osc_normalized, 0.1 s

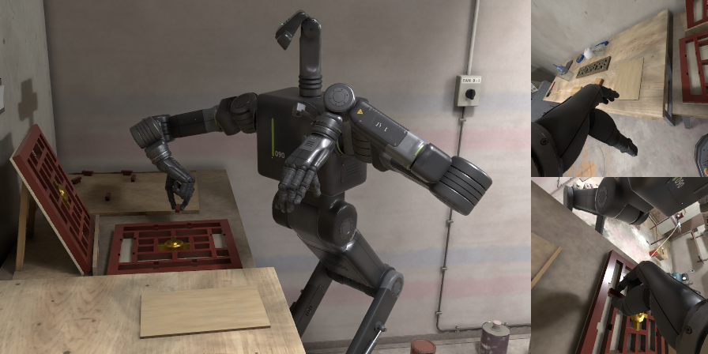R 305 -216 927, 18 4 -98, -66 74 -9, 1, tips 15 35 124, 16 57 126, 6 45 62, -10 43 56, -22 42 51. L 338 254 1081, 0 0 -100, -100 0 0, 96, tips 15 12 123, 21 -106 124, 4 -106 125, -13 -107 122, -28 -104 102. Base. Camera 1240 1021 1497, -69 -66 -30, -70 72 2

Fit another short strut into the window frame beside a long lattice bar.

[-0.009, 0.034, -0.055, 0.015, -0.005, 0.035, 1.00, 0.000, 0.000, 0.000, 0.000, 0.000, 0.000, 0.000, 0.000, 0.000, 0.000, 0.000, 0.000, 0.000, 0.000, 0.000, 0.003, 0.003, -0.002, 0.000, 0.000, 0.000, -1.00, 0.000, 0.000, 0.000, 0.000, 0.000, 0.000, 0.000, 0.000, 0.000, 0.000, 0.000, 0.000, 0.000, 0.000, 0.000, 0.000, 0.000, 0.000]
